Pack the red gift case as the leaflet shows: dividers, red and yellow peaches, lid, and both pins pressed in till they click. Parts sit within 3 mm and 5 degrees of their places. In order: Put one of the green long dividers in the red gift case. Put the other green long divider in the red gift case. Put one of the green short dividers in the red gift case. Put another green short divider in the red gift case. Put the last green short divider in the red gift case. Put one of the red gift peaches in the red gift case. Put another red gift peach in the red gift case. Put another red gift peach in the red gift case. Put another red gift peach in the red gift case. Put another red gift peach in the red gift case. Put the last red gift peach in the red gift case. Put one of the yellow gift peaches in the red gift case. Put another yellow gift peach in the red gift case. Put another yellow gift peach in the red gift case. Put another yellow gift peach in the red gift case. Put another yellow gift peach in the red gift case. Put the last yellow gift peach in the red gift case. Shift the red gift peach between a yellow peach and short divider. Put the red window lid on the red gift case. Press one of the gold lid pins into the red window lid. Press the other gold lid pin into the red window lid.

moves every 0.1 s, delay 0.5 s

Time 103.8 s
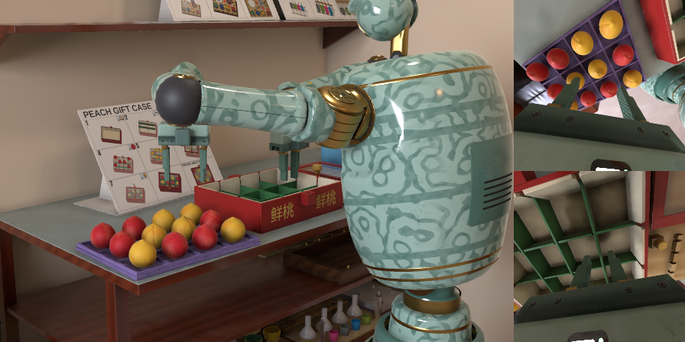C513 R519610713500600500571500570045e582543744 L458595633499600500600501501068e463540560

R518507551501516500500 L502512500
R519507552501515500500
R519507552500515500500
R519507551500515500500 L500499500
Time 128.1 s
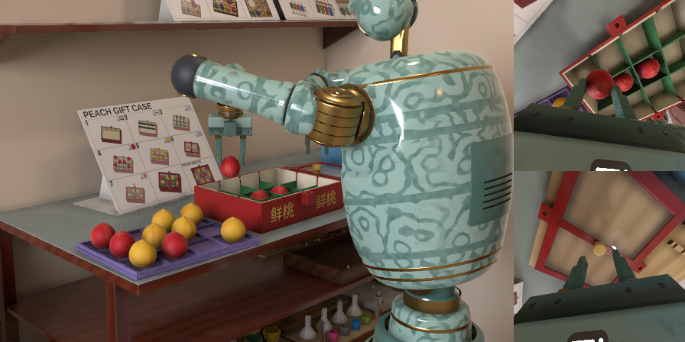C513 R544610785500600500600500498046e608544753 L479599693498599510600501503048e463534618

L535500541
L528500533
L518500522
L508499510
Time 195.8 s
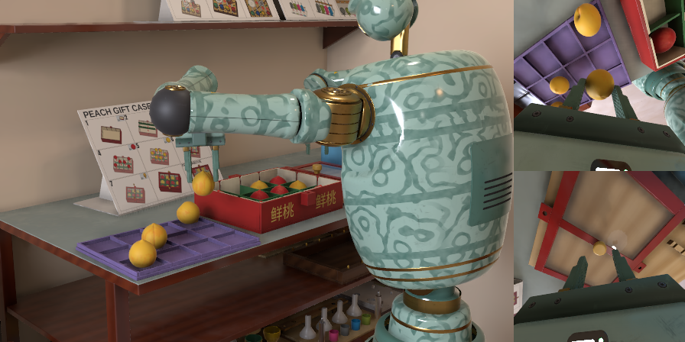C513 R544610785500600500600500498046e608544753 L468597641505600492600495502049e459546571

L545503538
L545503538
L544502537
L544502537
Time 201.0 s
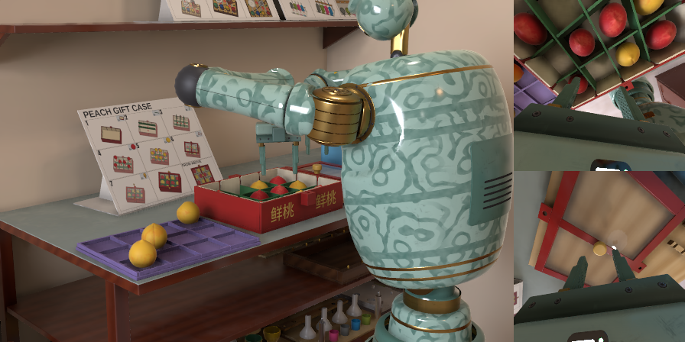C513 R544610785500600500600500498046e608544753 L508602676503600497600497502068e463540621

L458504463501500502500
L457504463501500502500
L458504464501500502500
L458504463501500503500
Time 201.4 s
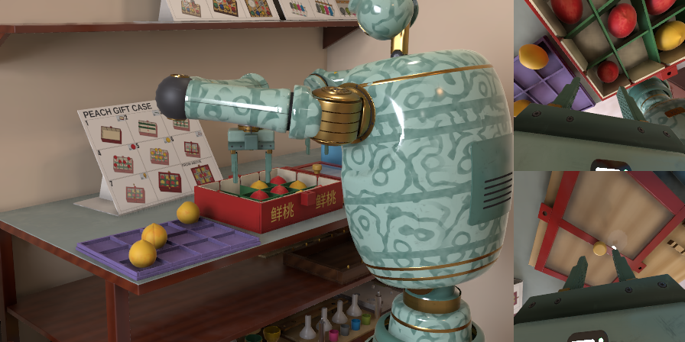C513 R544610785500600500600500498046e608544753 L491604661501600499600499502068e457544598

L457504463501500503500
L458504463501500502500
L459504464501500502500
L459503465502500502500
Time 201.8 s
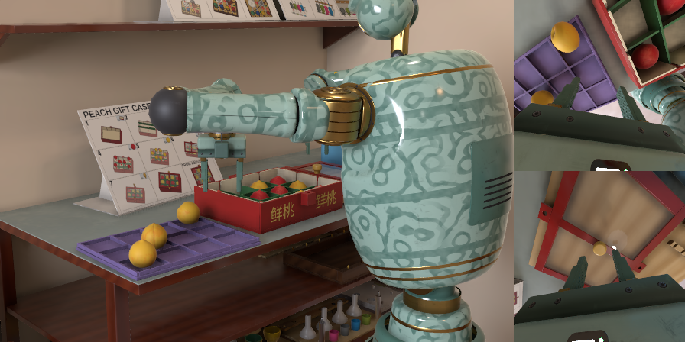C513 R544610785500600500600500498046e608544753 L474605646499600501600501502068e458547575

L464503469501500502500
L474502477501499502500
L484501486
L493500493500500501500
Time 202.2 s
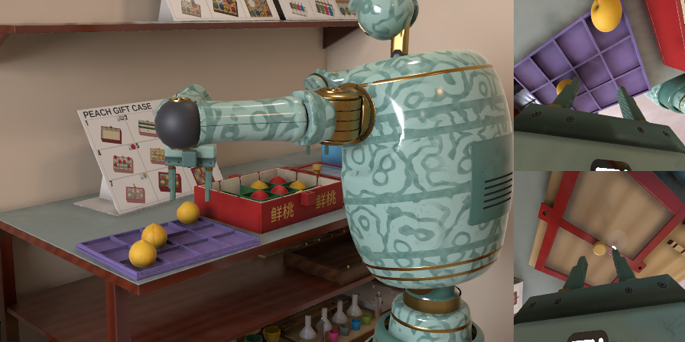C513 R544610785500600500600500498046e608544753 L456607631496600503600504502068e464550557

hold
hold
hold
hold
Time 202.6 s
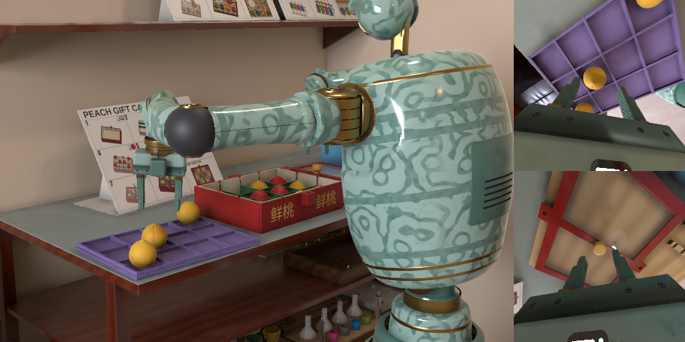C513 R544610785500600500600500498046e608544753 L442608618494600505600506502068e469551547

L500509500
L500518500
L501524499
L501524499
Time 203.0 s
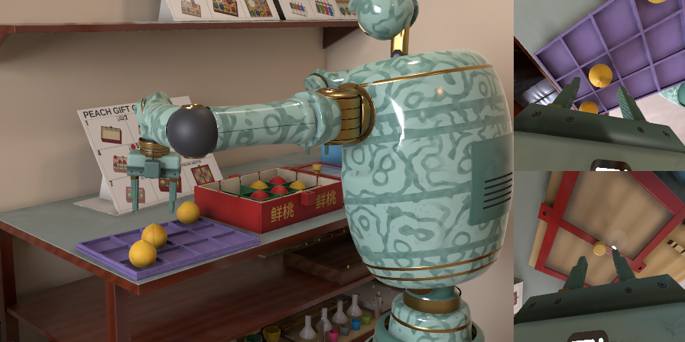C513 R544610785500600500600500498046e608544753 L440608616494600505600506502068e470551546

L501521499
L501515500
L500508500
L500503500
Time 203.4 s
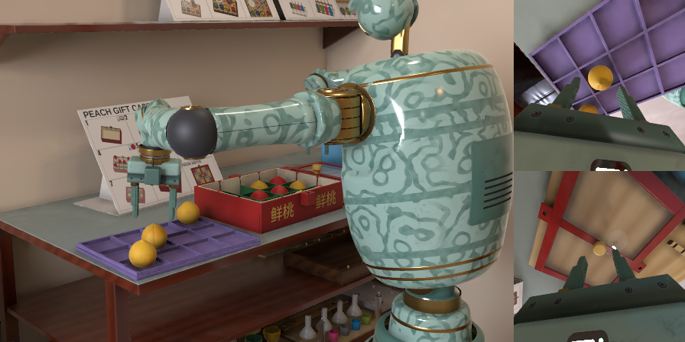C513 R544610785500600500600500498046e608544753 L440613616494600505600506502068e470552546

L500501499
hold
hold
L501499500500500500478
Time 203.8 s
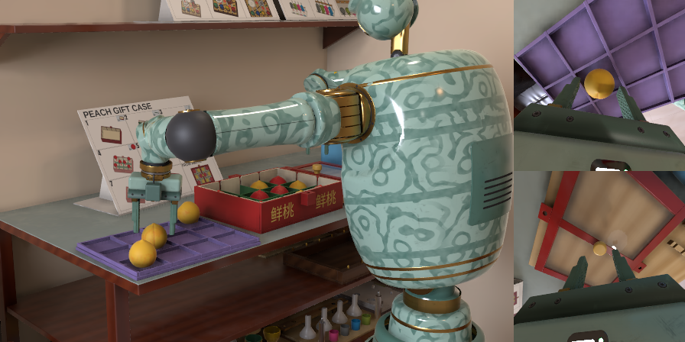C513 R544610785500600500600500498046e608544753 L440621616494600505600506502068e470553547

hold
hold
hold
hold
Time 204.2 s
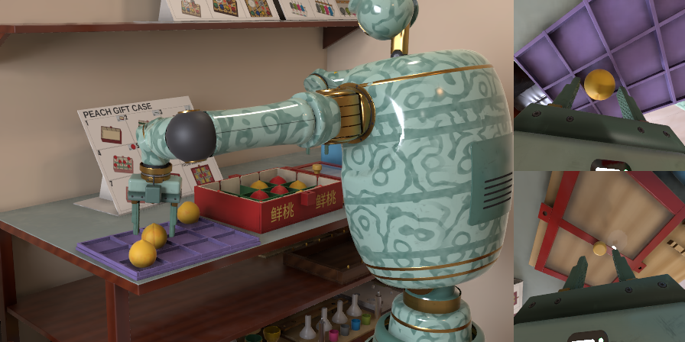C513 R544610785500600500600500498046e608544753 L440622616494600505600506502068e470554547

hold
L500492500
L500482500
L501467499
L502456501
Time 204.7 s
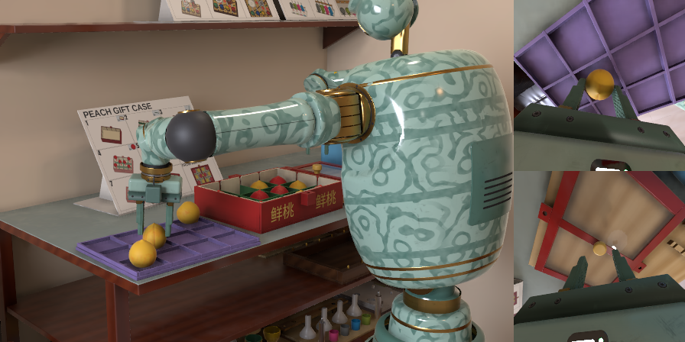C513 R544610785500600500600500498046e608544753 L440622616494600505600506502049e470554547

L505451507
L509455516
L516470530
L522486542e481492535
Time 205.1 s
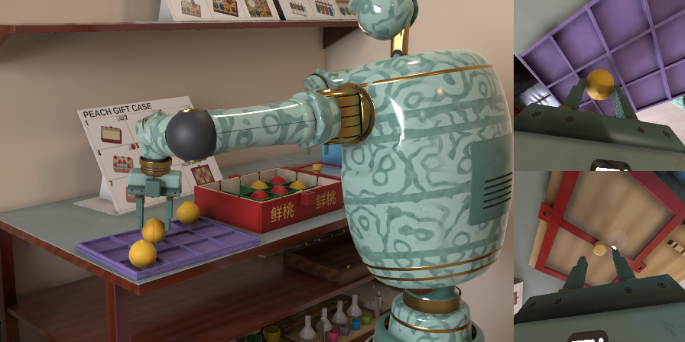C513 R544610785500600500600500498046e608544753 L440617616494600505600506502049e470553547

L525497547e481492540
L525500549500500500500e482494544
L526502548e485494544
L526502548e487496547
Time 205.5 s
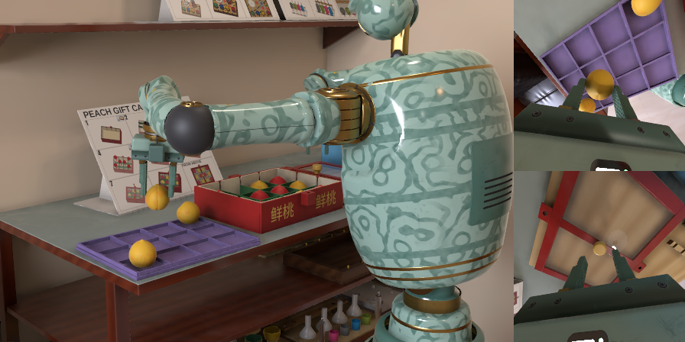C513 R544610785500600500600500498046e608544753 L443599621493600505600507502049e469550548

L526501549e490497549
L526502549e494496551
L526501549
L526502547
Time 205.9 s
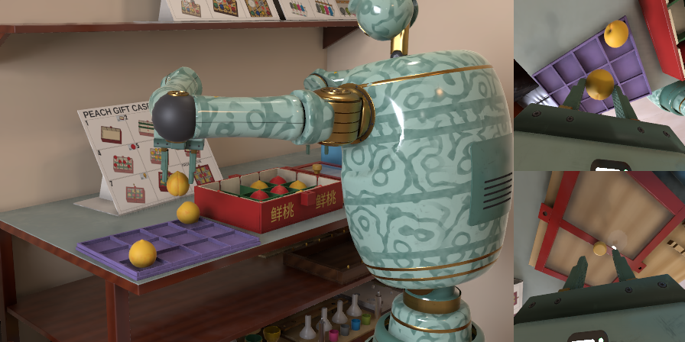C513 R544610785500600500600500498046e608544753 L452598640493600504600507502049e461548564

L525503548
L525502549
L526501548
L525501548
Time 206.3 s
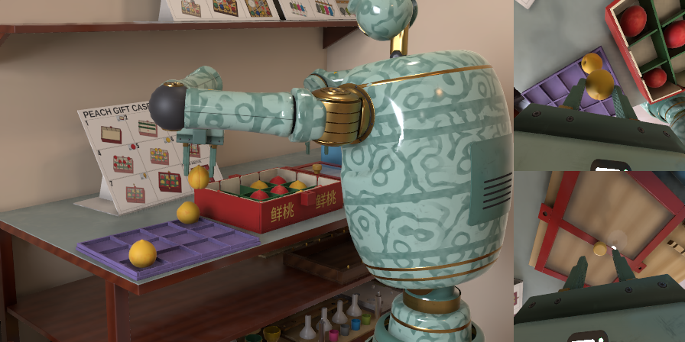C513 R544610785500600500600500498046e608544753 L462599661493600504600507502049e457546584

L525502548
L523502544
L518501534
L512500522
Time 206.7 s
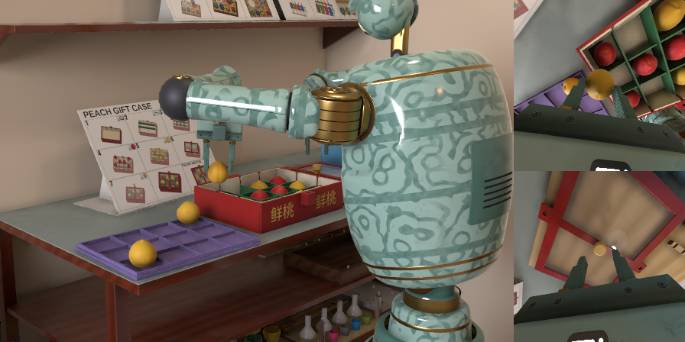C513 R544610785500600500600500498046e607544753 L473600681493600504600507502049e458544606

L505500511
L501499503
hold
hold
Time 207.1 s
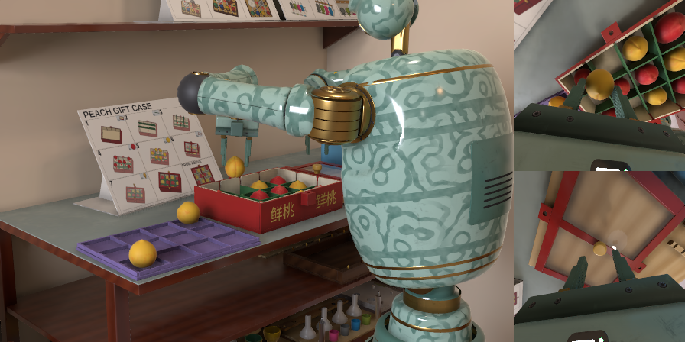C513 R544610785500600500600500498046e608544753 L481601698493600504600507502049e465544626

L500506499
L500514498
L500520497
L500522498
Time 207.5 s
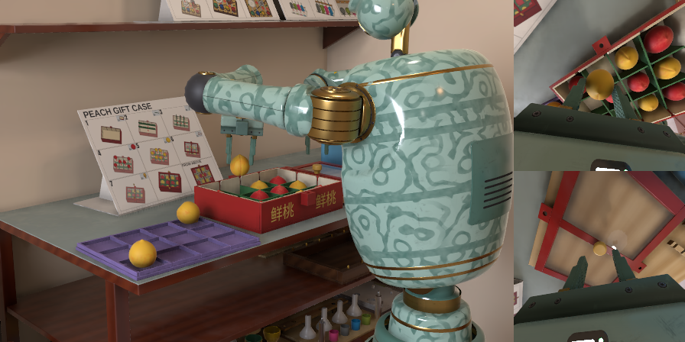C513 R544610785500600500600500498046e607544753 L484601704493600505600507502049e469545632

L500524498
L501525499
L500523499
L500521500
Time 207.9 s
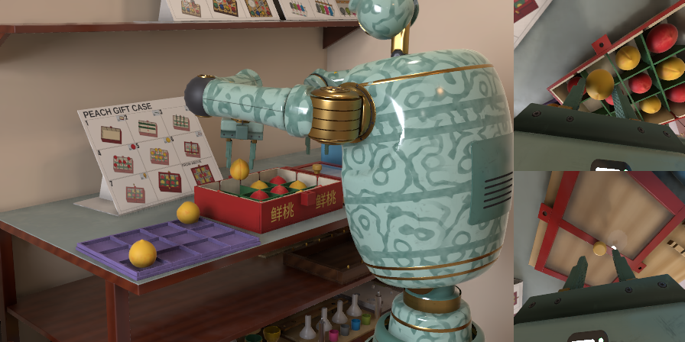C513 R544610785500600500600500498046e608544753 L484605704493600505600507502049e468546632

L500515500
L501511500
L501506499
L501504499
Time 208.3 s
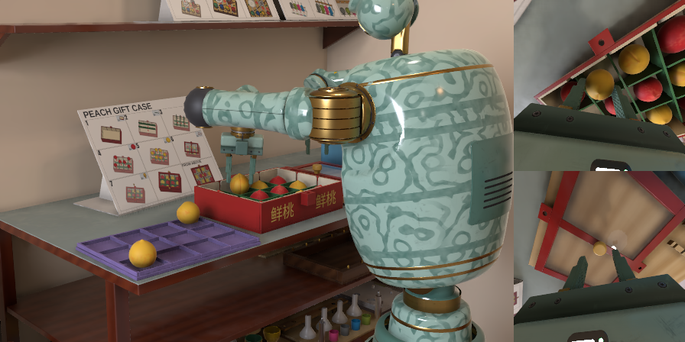C513 R544610785500600500600500498046e608544753 L484615703493600505600507502049e468552632

hold
hold
hold
L500499500
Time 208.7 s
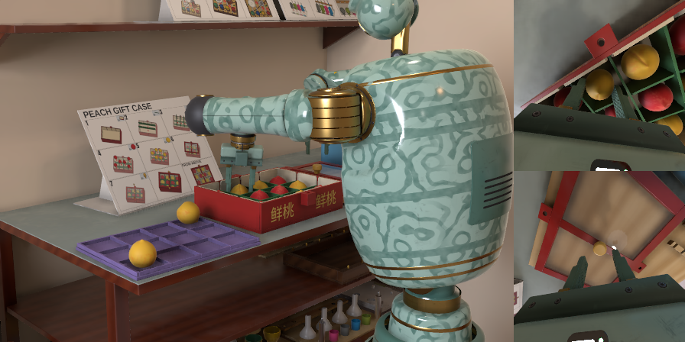C513 R544610785500600500600500498046e608544753 L484622704493600505600507502049e468557632

hold
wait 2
L500500499500500500510
L500500499500500500506
hold
